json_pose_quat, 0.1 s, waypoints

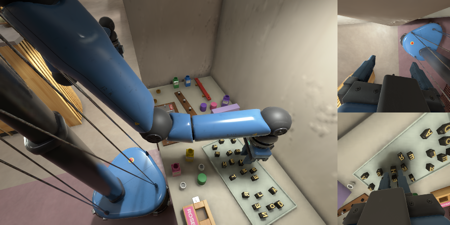R 448 -480 72, 0 0 -100, -61 -79 0, 23. L 300 329 143, 1 1 -100, -56 -83 -1, 94. Base. Camera 91 -536 629, 34 57 -75, 82 -57 -6
{"right": {"position": [0.448, -0.480, 0.072], "rotation": [0.001, -0.946, 0.323, 0.001], "gripper": 0.023}, "left": {"position": [0.300, 0.329, 0.143], "rotation": [0.005, -0.955, 0.295, -0.005], "gripper": 0.094}, "base": [0.000, 0.000, 0.000]}

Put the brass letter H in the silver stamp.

{"right": {"position": [0.454, -0.483, 0.049]}, "left": {"rotation": [0.006, -0.956, 0.295, -0.004]}, "base": [0.001, 0.000, 0.000]}
